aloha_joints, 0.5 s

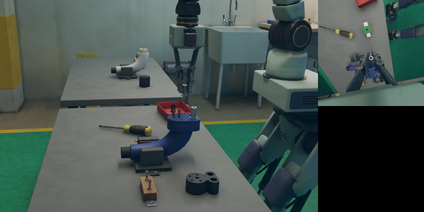R joints -16 14 1 117 -1 49 -73, 418 120 198, 0 -1 -100, -100 -2 0, 15. Torso joints 345. Base. Camera 662 1175 476, -15 -94 -30, -99 15 2
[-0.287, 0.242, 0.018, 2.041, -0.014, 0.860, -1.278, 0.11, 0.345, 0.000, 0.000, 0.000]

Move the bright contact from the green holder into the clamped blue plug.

[-0.421, 0.282, 0.091, 1.878, -0.030, 0.985, -1.068, 0.00, 0.345, 0.000, 0.000, 0.000]
